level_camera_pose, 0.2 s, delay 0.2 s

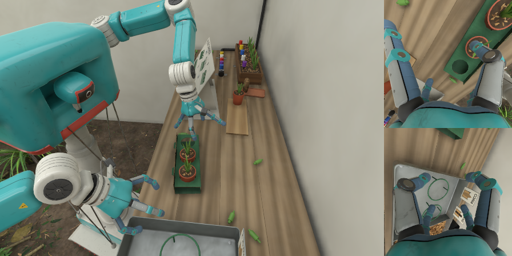R -115 476 262, 59 79 17, 74 -43 -52, 85, tips 0 -49 123, 50 0 123, 0 49 123, -50 0 123. L 19 509 595, 25 96 -8, -28 -1 -96, 102, tips 0 58 123, 96 0 109, 0 -58 123, -92 0 112. Camera 656, -1 65 76, 100 1 0
R471619316559579517574457448085t500500500i500500500m500500500r500500500 L505627399525596492472499404102t500500500i500500500m500500500r500500500

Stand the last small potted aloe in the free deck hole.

R471619316559579517574457448086t500501499 L525627413526597496489499401103r496500496
